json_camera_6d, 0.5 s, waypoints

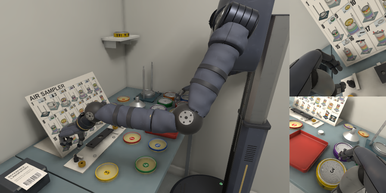R 244 40 1127, -21 98 7, -95 -22 22, 96, tips 15 -12 123, 21 106 124, 4 106 125, -13 107 122, -28 104 102. L -290 200 770, -12 90 42, 96 22 -19, 26, tips 15 -26 124, 23 -67 125, 7 -67 125, -10 -40 66, -21 -39 60. Camera 572, -1 -92 -40
{"right": {"position": [0.244, 0.040, 1.127], "rotation": [-0.230, 0.019, -0.973, -0.951, -0.217, 0.220], "gripper": 0.096, "thumb": [0.015, -0.012, 0.123], "index": [0.021, 0.106, 0.124], "middle": [0.004, 0.106, 0.125], "ring": [-0.013, 0.107, 0.122], "little": [-0.028, 0.104, 0.102]}, "left": {"position": [-0.290, 0.200, 0.770], "rotation": [0.266, -0.382, 0.885, 0.957, 0.216, -0.194], "gripper": 0.026, "thumb": [0.015, -0.026, 0.124], "index": [0.023, -0.067, 0.125], "middle": [0.007, -0.067, 0.125], "ring": [-0.010, -0.040, 0.066], "little": [-0.021, -0.039, 0.060]}}

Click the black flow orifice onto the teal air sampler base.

{"right": {"position": [0.244, 0.040, 1.127], "rotation": [-0.230, 0.019, -0.973, -0.951, -0.217, 0.220], "gripper": 0.096, "thumb": [0.015, -0.012, 0.123], "index": [0.021, 0.106, 0.124], "middle": [0.004, 0.106, 0.125], "ring": [-0.013, 0.107, 0.122], "little": [-0.028, 0.104, 0.102]}, "left": {"position": [-0.288, 0.247, 0.790], "rotation": [0.266, -0.382, 0.885, 0.957, 0.216, -0.194], "gripper": 0.026, "thumb": [0.015, -0.026, 0.124], "index": [0.023, -0.067, 0.125], "middle": [0.007, -0.067, 0.125], "ring": [-0.010, -0.040, 0.066], "little": [-0.021, -0.039, 0.060]}}
